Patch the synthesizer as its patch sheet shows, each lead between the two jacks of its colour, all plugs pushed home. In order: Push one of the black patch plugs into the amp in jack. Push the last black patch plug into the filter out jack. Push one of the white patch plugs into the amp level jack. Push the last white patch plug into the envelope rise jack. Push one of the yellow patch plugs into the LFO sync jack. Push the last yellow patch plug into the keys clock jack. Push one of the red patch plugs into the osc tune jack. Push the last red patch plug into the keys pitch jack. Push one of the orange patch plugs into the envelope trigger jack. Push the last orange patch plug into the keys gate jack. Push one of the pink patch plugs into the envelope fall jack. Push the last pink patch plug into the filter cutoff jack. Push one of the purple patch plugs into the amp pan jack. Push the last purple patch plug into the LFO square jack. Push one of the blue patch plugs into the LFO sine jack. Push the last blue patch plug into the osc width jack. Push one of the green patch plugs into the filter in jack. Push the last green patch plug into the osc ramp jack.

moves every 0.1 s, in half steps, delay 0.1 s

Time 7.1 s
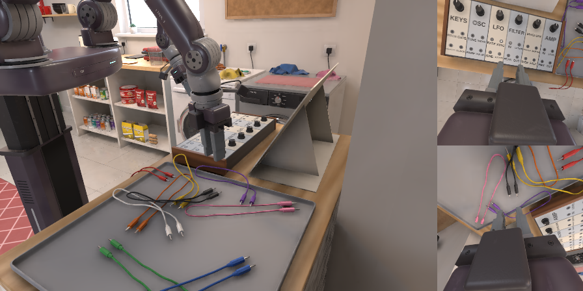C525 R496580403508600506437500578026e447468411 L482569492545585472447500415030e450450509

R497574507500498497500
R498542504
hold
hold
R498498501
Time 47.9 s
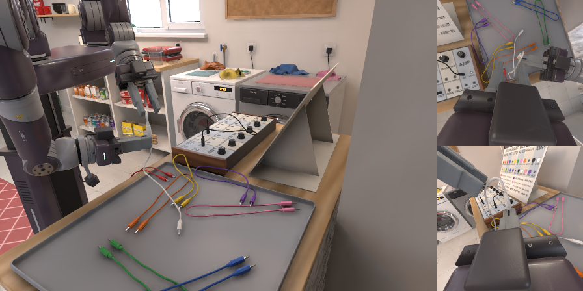C525 R456571412585511551552500414002e416500362 L454556421535576446416500446030e422447474

L491496470
L497496490
hold
hold
L510524486499500498495
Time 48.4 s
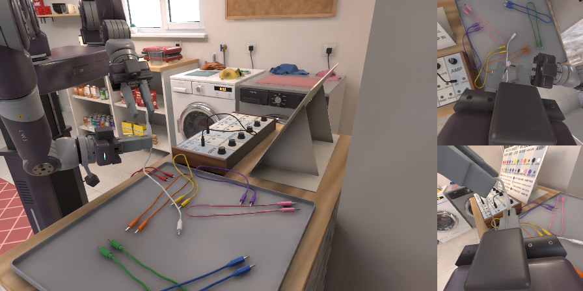C525 R456571412585511552552500415002e416500362 L453555415533577445415500448030e420447472

L521548470
L519546472
L511524485
L502506496
L497500502500500500475
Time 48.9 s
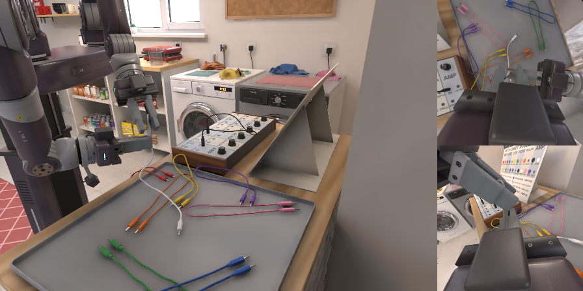C525 R456571412585511551552500414002e416500362 L456564409534577445415500447025e423455467

hold
hold
hold
R500498503500500500513
hold
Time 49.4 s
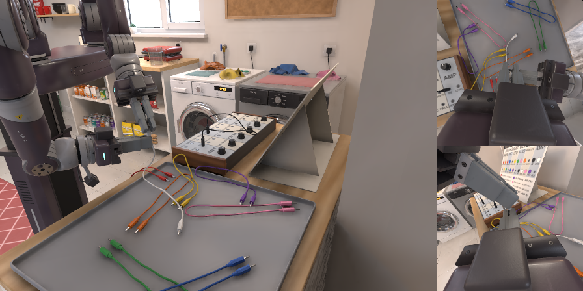C525 R456571412585511552552500414002e416501362 L456564409534577445415500447010e423456466

hold
hold
R494498499500502500500 L502498503
R477492485494516502500 L514496512
R458486469481530504500 L526494523
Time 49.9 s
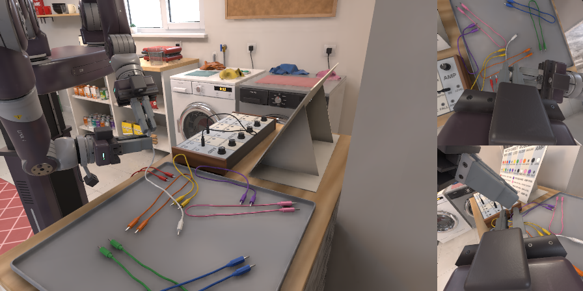C525 R455571411586511550550499414015e416501362 L457564409534577445415500448010e423456466

R463484458461530511500 L536492533500496500500
R481484457442520519500 L540494542500490500500
R502486459430508526500 L543496550499484498500
R515488460427496528540 L543498553499482498500
R522490462428488530540 L543498553499480498500
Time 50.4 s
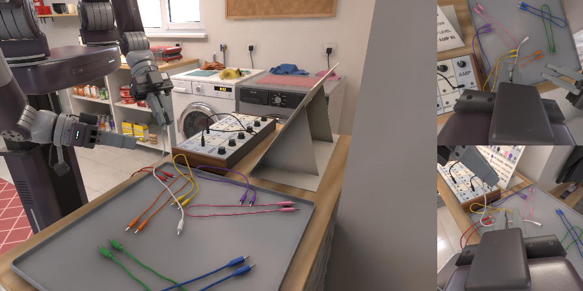C525 R450568400589539523537466414015e407486360 L466563419538576448419500441010e429454471

R523490464431484530540 L540498552500478500500
R523490464431482530517 L537498552500476500500
R525490463431482530500 L536498553502476499500
R528490460430482533500 L537502555500476497500
R533488457434482538500 L537508555499476498500
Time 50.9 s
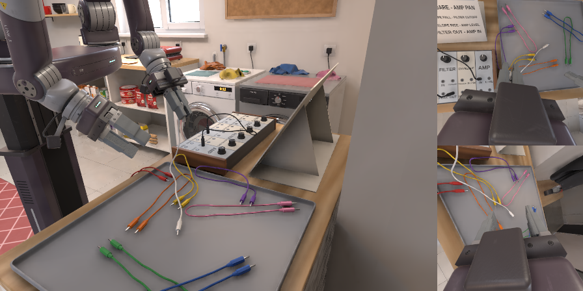C525 R456566390573569501561436454065e420460377 L477563432547576456432500427010e433453476

R541484444438486544500 L533518553500476500500
R548482433446490551500 L525528549500476500500
R553480430470486558500 L515540538500478497500
R554478432497480564500 L505550528500480497500
R554476427508472566500 L496556515500484500500
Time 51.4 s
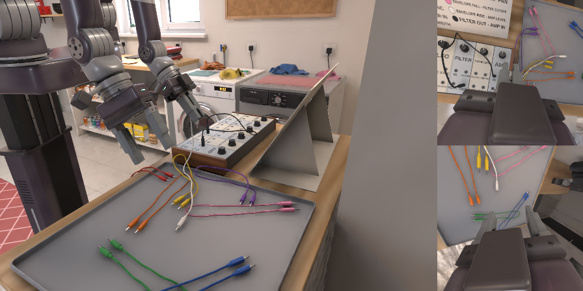C525 R466563376544587477587452488065e428445397 L484569443555576465447500415010e438458477

R551476427510464562500 L490556510500486500500
R542478438508468549500e520532483 L490544507e509540474
R529484457502478533500 L492528506
R513490481500490517500 L493512505
hold
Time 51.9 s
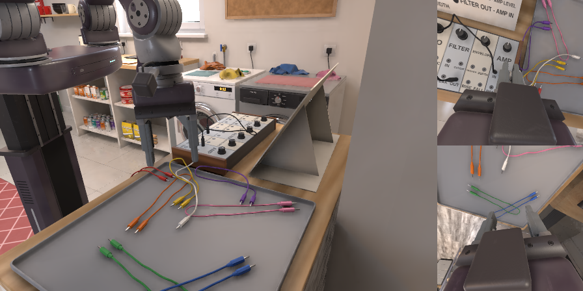C525 R479558360502599490599499512065e434452394 L483582445558576471456500410010e441469471

hold
hold
hold
hold
R501498502
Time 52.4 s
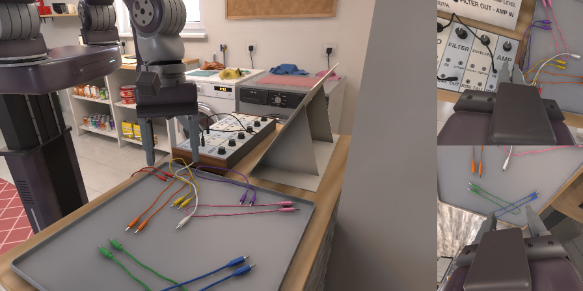C525 R479558359501599490599500512065e435454393 L483582445558576471455500411010e441469471

L500498500
R500498503
hold
hold
hold
R496528515500514500461 L499512506
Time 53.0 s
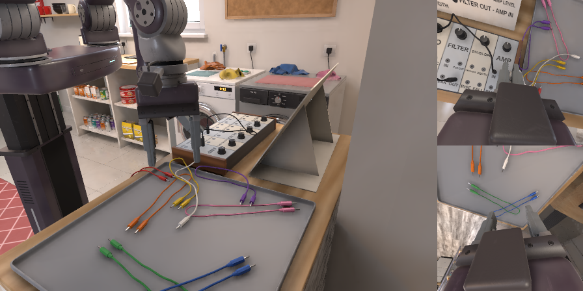C525 R480558359502599490599500512065e435454393 L483582445558576471455500411010e441469471

R491560529500530500500 L501526509
R489588540500548500500 L503528508
R490600544500562500500 L502522503
R488606545500566500500 L498520504500498500500
R488602545499562498500 L497516502
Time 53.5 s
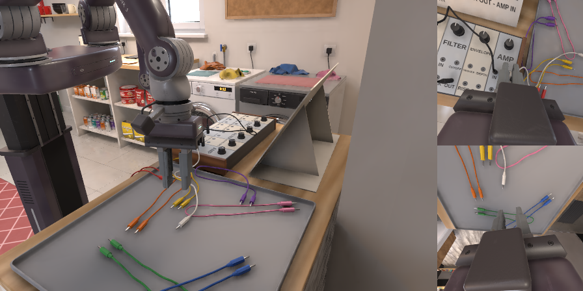C525 R478578367497599490597501475026e441463394 L484587446558576471455500411010e442474470

R490580537499546498500 L495514503
R495554523499528498500 L497514502
R498526511500514497500
R501508504
R500498503500500500500
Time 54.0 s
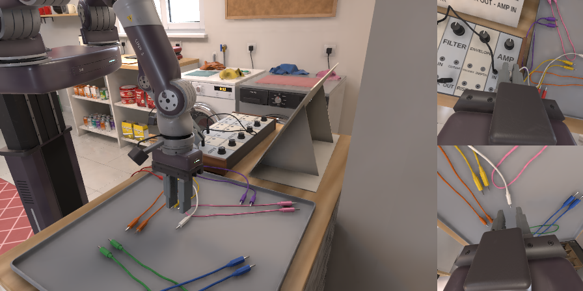C525 R476593374495599491585500447026e447477395 L484588446560575471456500410010e442476470

hold
hold
R496516491500500500489 L497504502
R490536483 L497494502
R487542482 L495492503
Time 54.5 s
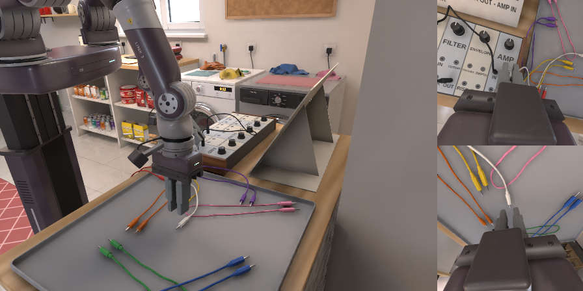C525 R476596372494599491585500447015e447478394 L484588446559575471456500410010e442475470

R487534485
R489528491 L495498503
R493524497 L497502502
R498516501 L497510502
R498510501 L500514503
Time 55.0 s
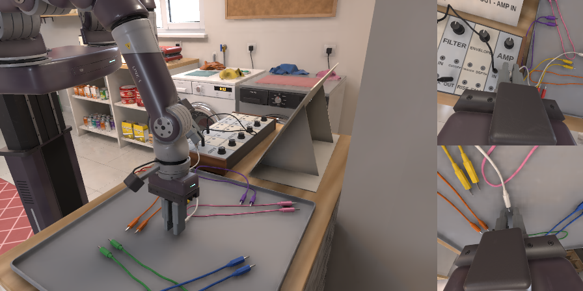C525 R474604369494599491585500447015e447486391 L483587446559576471456500410010e442475470

L500510503
hold
hold
R500498503500500500485
hold
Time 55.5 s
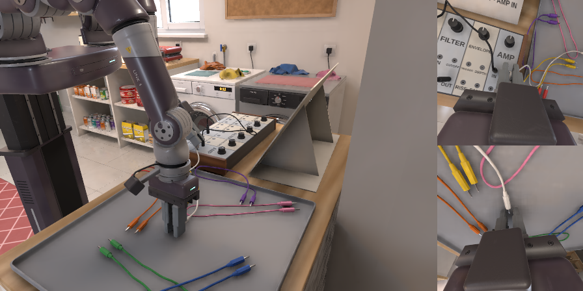C525 R474606369494599491585500447015e447488391 L483589446559576471456500410010e442476470

hold
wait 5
R497496502
hold
hold
hold
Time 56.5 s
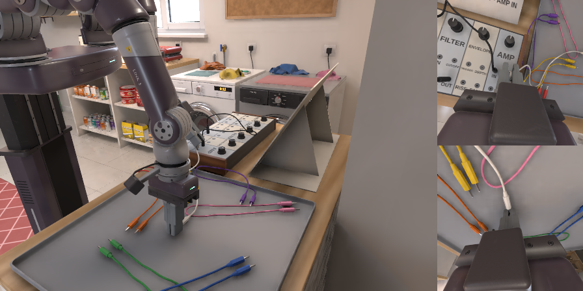C525 R473605369494599491585500447002e447487391 L483589446559576471456500410010e442476470

L498508501
L498516501
L498522501
L497524502
hold
hold
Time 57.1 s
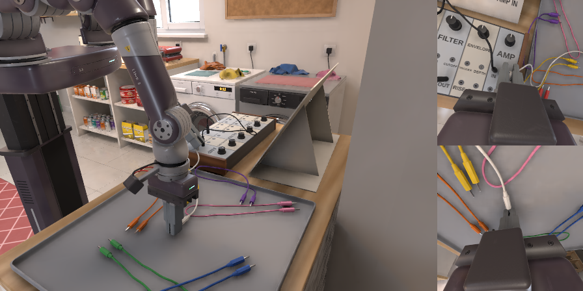C525 R473605369494599491585500447002e447487391 L483591446560575471456500410010e443479469

L498506501
L500498503
L500496503
hold
L498494501
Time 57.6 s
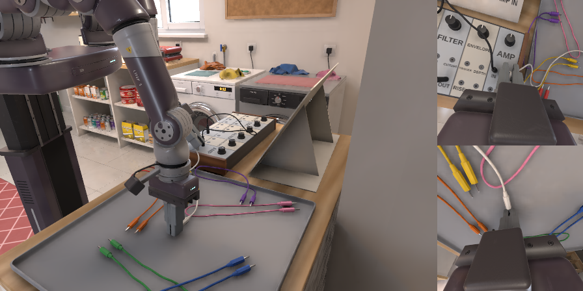C525 R474605369494599491585500447002e447487391 L483591446558576471456500410010e443478469

hold
L498496501
L498504501
L497512502
hold
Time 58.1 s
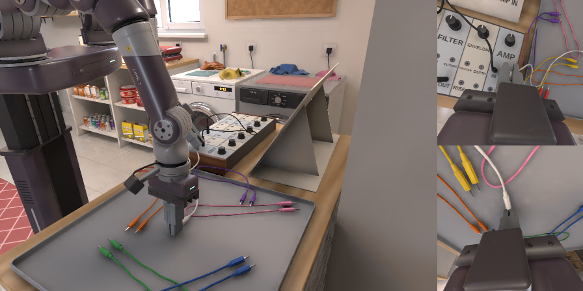C525 R473605369494599491585500447002e447487391 L483591446559576471456500410010e443478469

hold
L498508501
R500494503 L500502503500502503510
R498464514500498500500 L500502503500502503508
R493428527500496497500 L500500503500500500500
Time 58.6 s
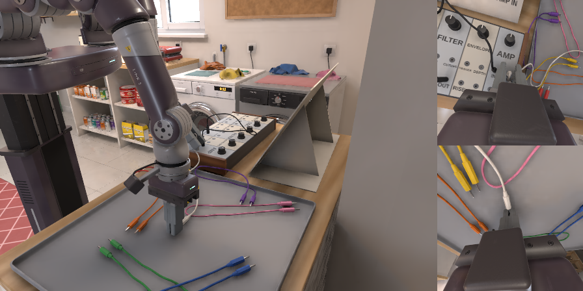C525 R473605370494599491585500447002e447487391 L483591446559576471456500410019e443479469

R490400544503506488500 L495498503
R485392562508516477500 L493496505
R485400579502514462500 L484486509
R482418592493502449500 L475472513
R477438605494484443500 L468458518
